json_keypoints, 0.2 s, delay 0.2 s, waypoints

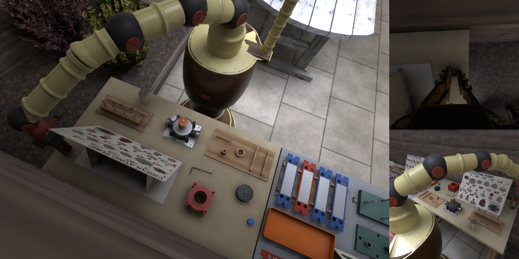R 724 -443 822, 0 0 -100, 0 -100 0, 15. Base. Camera 827 124 1756, -41 -9 -91, -39 92 8
{"arm": {"points": [723.5, -443.0, 942.5, 723.7, -425.4, 822.5, 723.8, -460.8, 822.5]}, "base": [0.0, 0.0, 0.000]}

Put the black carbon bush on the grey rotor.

{"arm": {"points": [720.4, -444.0, 952.8, 720.4, -429.8, 832.8, 720.6, -458.2, 832.8]}, "base": [0.6, 0.2, 0.000]}
